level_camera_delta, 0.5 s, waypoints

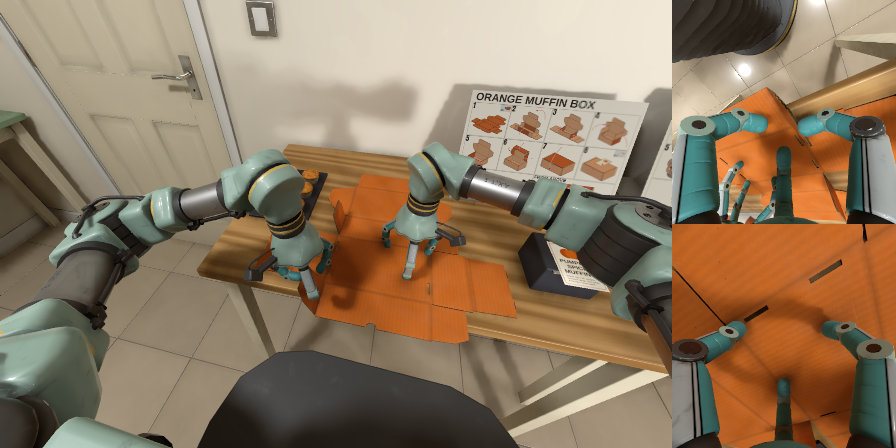R 170 505 417, -1 100 -1, -96 -1 -29, 95, tips 0 -56 147, 48 27 147, -48 28 147. L -49 463 316, 18 98 -4, -96 19 22, 38, tips 0 25 129, 24 -14 132, -24 -14 132. Base. Head 14 44. Camera 523, 0 69 72, 100 0 0

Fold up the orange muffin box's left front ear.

R501516499501500499492t500505499i492497500m505497500 L571505484495501482499t500500504i500500501m500500501 B500500500
